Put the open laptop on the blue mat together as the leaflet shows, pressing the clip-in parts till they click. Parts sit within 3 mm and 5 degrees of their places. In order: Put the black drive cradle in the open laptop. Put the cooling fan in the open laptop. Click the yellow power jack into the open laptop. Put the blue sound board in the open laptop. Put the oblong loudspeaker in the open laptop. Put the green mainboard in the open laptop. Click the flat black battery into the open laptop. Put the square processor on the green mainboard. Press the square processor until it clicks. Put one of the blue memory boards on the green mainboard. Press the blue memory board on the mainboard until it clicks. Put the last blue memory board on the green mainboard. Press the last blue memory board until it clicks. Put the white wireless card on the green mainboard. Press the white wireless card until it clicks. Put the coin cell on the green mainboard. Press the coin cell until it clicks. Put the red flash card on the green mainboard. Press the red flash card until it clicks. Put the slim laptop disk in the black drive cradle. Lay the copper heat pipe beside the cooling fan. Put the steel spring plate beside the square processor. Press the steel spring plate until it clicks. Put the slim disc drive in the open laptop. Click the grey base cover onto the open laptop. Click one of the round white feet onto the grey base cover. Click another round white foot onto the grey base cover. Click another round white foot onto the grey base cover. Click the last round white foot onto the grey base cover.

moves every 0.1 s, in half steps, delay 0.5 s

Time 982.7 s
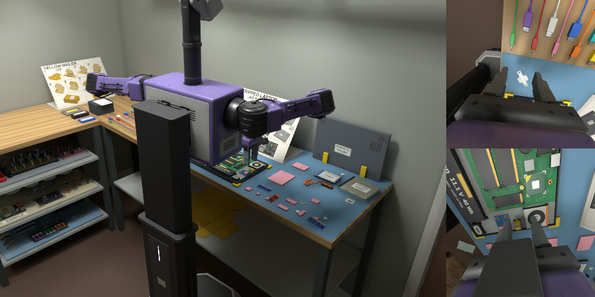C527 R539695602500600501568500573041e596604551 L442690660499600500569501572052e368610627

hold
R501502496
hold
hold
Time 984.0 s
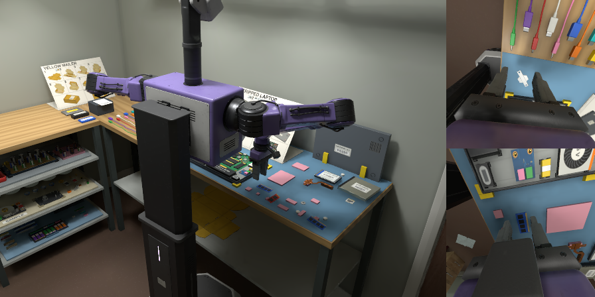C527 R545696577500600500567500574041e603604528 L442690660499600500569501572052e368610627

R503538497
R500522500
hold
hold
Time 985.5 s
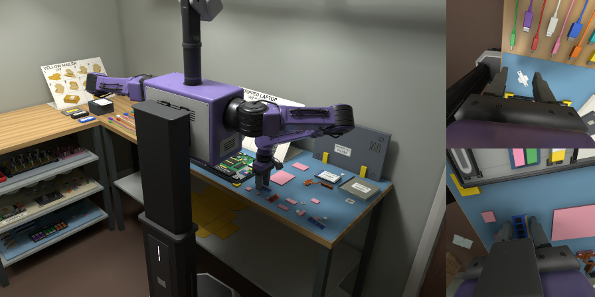C527 R549707575500600500567500575034e603609528 L441690660499600500569500572052e368610627

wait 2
R499474504e503492489
R491444514
R470430552500502500500
R444440588e479470607
R423464622e461486647
R415482636e444496652
R412494639501502501500e429510645
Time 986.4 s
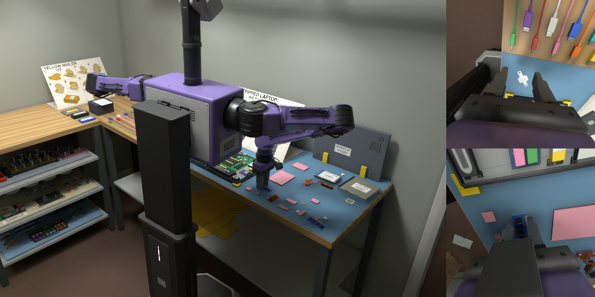C527 R548707575500600500567500575029e603609527 L441690660499600500569500572052e368610627

R412498636e420514630
R413504635e415524613
R419506629501502501500e411524601
R432516608e421532577 Le501504499
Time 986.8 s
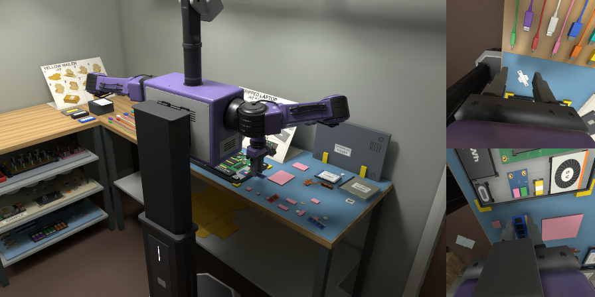C527 R539696591501600499567500574029e597604549 L441689660499600500569500572052e368610627

R449518583e440530550
R473516546e463520528
hold
R503504503503500500500
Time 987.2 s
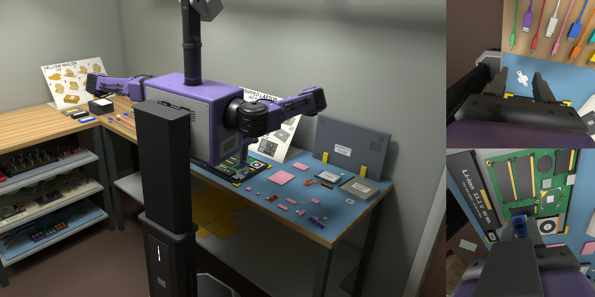C527 R525695612501600499568500574029e586605567 L442689660499600500569500572052e368610627

hold
hold
hold
R500500500
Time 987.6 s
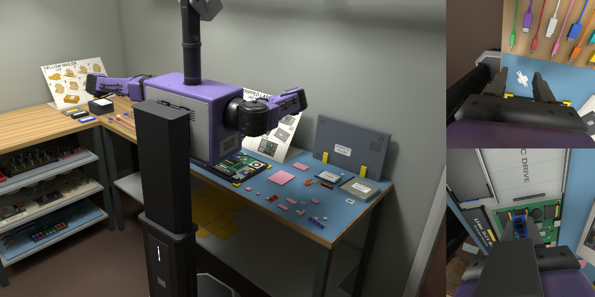C527 R514698628500600499568501573029e573611578 L441690660499600500569501572052e368611627

hold
hold
hold
hold
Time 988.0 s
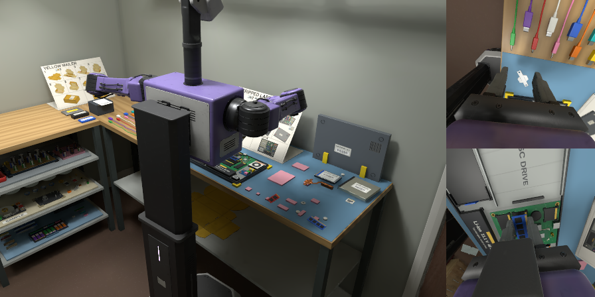C527 R515698628500600500568500573029e573611578 L442690660499600500569501572052e368611627

R500506500
R501510501
R501514499
R501514499
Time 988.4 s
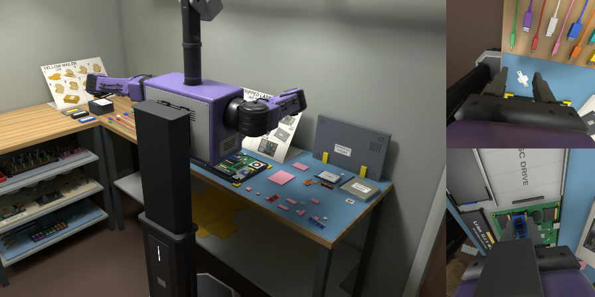C527 R515698628500600500568500573029e573611578 L442690660499600500569501572052e368611627

R501514499
R500510500
R500506500
hold
hold
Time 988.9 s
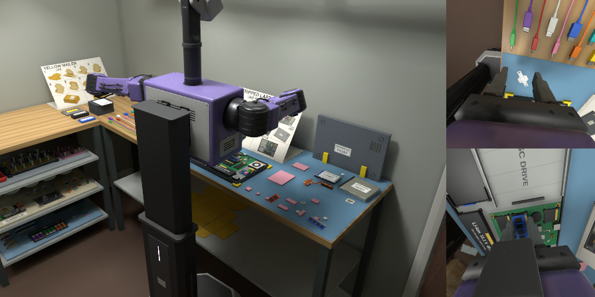C527 R515700628500600500568500573029e573612578 L441690660499600500569501572052e368611627

R500502500499500501510
R500500500499500501508
hold
R501498501500500500500
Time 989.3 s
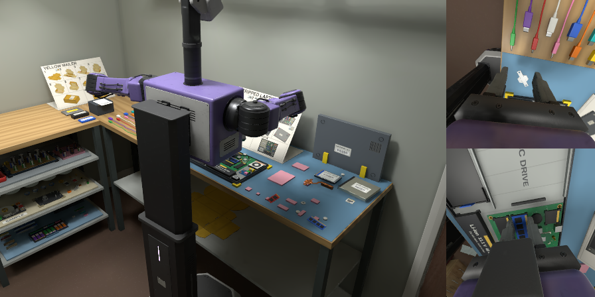C527 R515702628500600500568500573029e573612578 L442690660499600500569500572052e368611627

R500492500
R501484499
hold
R501492499
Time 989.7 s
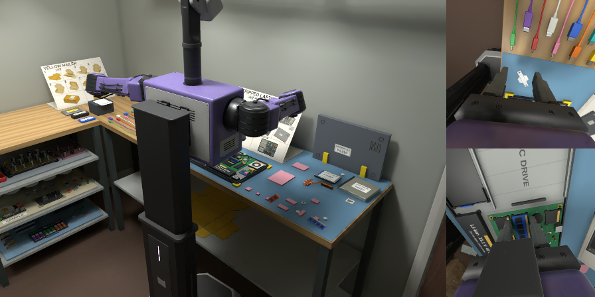C527 R515701628500600499568501573037e573612578 L441690660499600500569500572052e368611627

R500498500
hold
hold
R500500500500500500463
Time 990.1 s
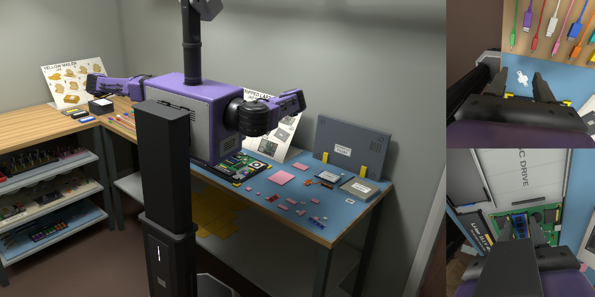C527 R515700628500600500568500573037e573611578 L442690660499600500569501572052e368611627

hold
hold
hold
hold
hold
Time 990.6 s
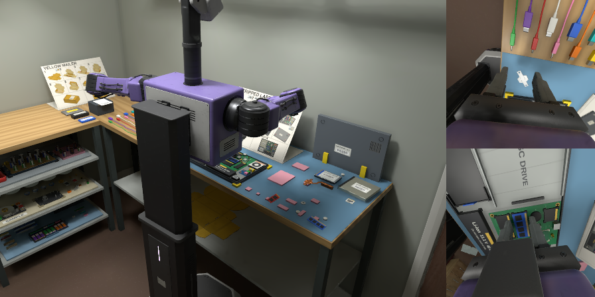C527 R515699628500600500568500573031e573611578 L442690660499600500569501572052e368611627

R510500490e513504490
R517502483
R517506483
R509508492
R503514497
R500516500
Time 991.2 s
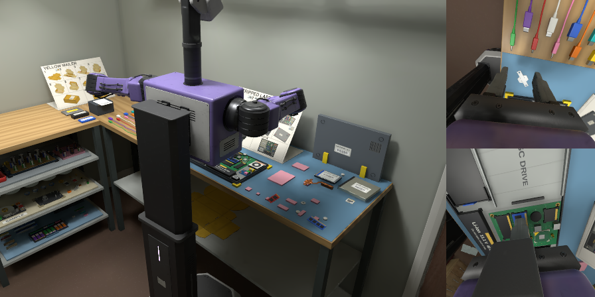C527 R515699628500600500568500573000e573611578 L441690660499600500569501572052e368611627

R500518500
R500524500
R500528500
R500532500
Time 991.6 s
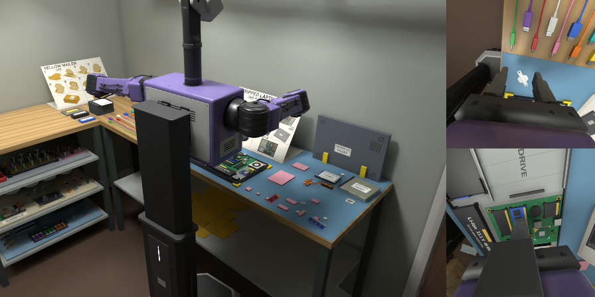C527 R517700626500600500568500573000e576611576 L442689660499600500569500572052e368611627

hold
R499528499
R499514499
R499500499e503506497
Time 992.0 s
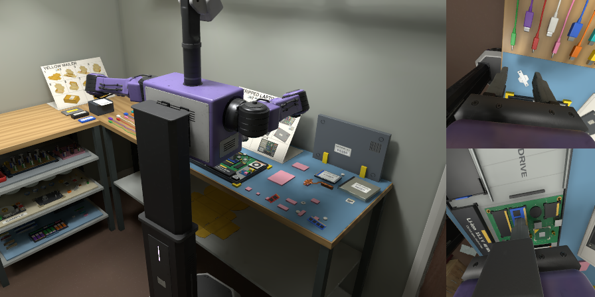C527 R517701626500600500568500573000e575612577 L441689659499600500569500572052e368611627

R499486499
R499476499
R499476499
hold
hold
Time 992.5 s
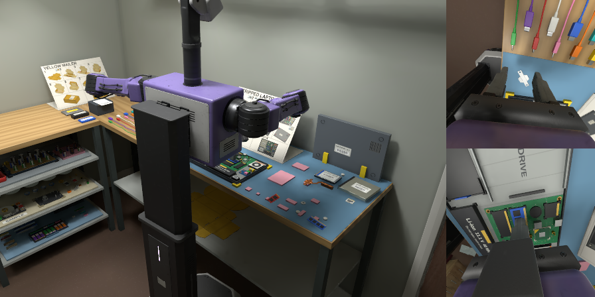C527 R517701626500600500568500573000e575611577 L441689659499600500569500572052e368611627

hold
hold
R517490486501500501540
R539480468501500501540
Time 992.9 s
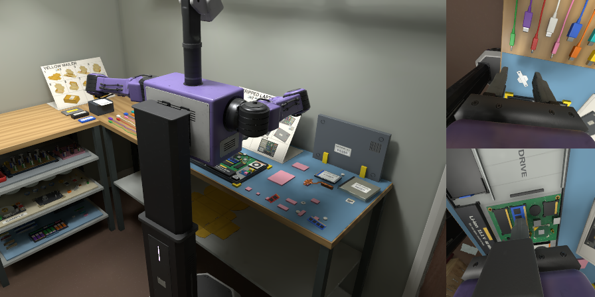C527 R517698626500600500568500573000e576610576 L441689660499600500569500572052e368611627

R573478443501500501526e569478433
R599488421501500501500e588484406
R616496404503500503500e595490377
R622500398503500503500e588488358
